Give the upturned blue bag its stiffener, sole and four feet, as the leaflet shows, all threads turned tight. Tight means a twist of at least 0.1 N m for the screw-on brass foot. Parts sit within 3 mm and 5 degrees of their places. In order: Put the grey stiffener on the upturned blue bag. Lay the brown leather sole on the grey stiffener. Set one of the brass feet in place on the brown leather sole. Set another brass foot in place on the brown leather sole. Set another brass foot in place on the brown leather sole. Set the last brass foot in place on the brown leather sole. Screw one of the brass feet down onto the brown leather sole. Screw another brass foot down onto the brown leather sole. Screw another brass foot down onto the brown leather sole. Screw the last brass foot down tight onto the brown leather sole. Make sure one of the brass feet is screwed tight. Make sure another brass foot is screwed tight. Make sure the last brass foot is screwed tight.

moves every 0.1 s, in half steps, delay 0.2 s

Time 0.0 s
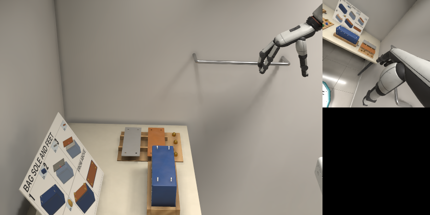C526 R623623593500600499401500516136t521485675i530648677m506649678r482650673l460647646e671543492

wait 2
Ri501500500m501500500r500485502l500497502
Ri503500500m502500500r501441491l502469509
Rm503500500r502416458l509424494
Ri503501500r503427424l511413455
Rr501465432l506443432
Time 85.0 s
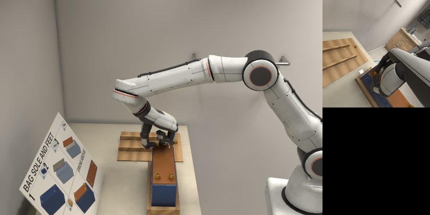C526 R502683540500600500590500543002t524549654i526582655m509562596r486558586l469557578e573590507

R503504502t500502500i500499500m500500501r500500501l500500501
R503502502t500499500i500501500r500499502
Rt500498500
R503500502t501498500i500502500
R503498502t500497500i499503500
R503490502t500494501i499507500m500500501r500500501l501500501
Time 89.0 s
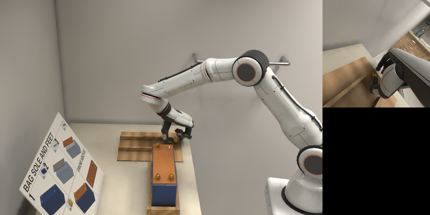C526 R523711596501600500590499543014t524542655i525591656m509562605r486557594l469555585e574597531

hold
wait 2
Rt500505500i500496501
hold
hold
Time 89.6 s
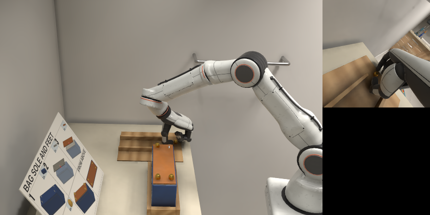C526 R523714596501600500590499543013t524542654i525591656m509562605r486557594l469555585e573599532

Rt500503500i500496501
Ri500496501
hold
Rt500503500i500496501
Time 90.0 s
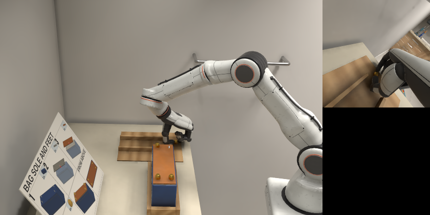C526 R523714596501600501590499543007t524546654i525588656m509562605r486557594l469555585e573599532

Rt500503500i500496501
Rt500500499i500499500
Rt501503498i501497498m500500497r500501497l501501497
Rt501507496i501494496m500500495r500500496l501501496
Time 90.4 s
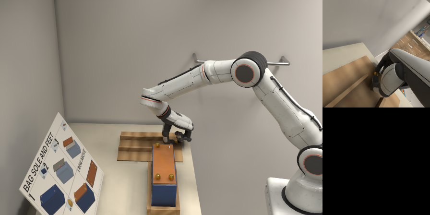C526 R523714596500600501590499543003t524548655i525584656m509562605r486557594l469555585e573599532

Ri501493497r500500496
Rt501508497i501493498m500500495r500500496l501501496
Rt501507498m500500496r500500496
Rm500500496r500500496l501501497
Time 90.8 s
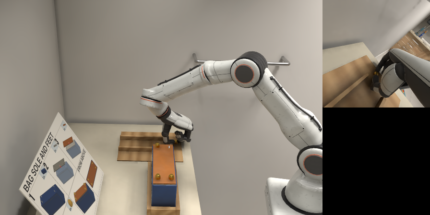C526 R523714596500600500590499543002t524549653i526583655m509562601r486557591l470556582e573599532

Rm500500496r500501496l500501497
Rm500500496r500501496l500501497
Rm500500496r499501496l500501497
Rm500500496r499501496l500501497
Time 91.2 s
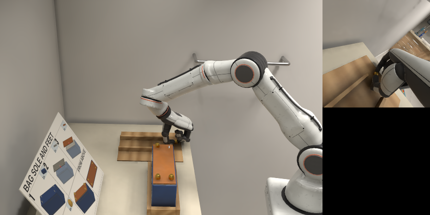C526 R523714596500600500590499543002t524549654i526583655m509562596r486557586l470557577e573599532

hold
Rm500501497r500502498l500501498
hold
hold
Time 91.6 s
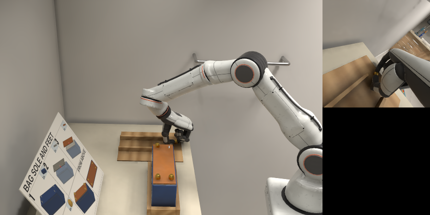C526 R523714596500600500590499543002t524549654i526583655m509562591r486558581l469559573e573599532

R502488497m500501500r499502499
R502470497
R502442497499496502500t501508497i501492497
R502416492500490500500
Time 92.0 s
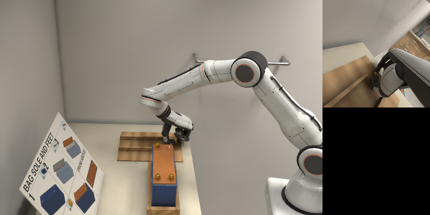C526 R523713596501600500590499543002t524549654i526583656m509564589r486560580l469560572e573599531

R502400488500472500500
R501394482500452500500
R499392477501438498500
R499396465501430498500
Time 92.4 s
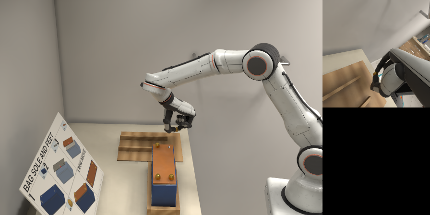C526 R523697595500600500585500553002t524549654i526583656m509564589r485561580l469560572e580590526

R497420441501424498500
R495448415500422500500
R493478398500424500500
R494494391502426501500
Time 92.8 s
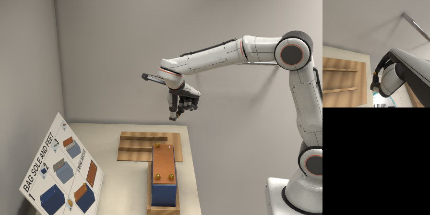C526 R522675584501600500540500592002t524549654i526583656m509564589r485561580l469560572e599576513

R493504386500432500500
R494506389499442502500
R493510402497462501500
R494514412496478503500
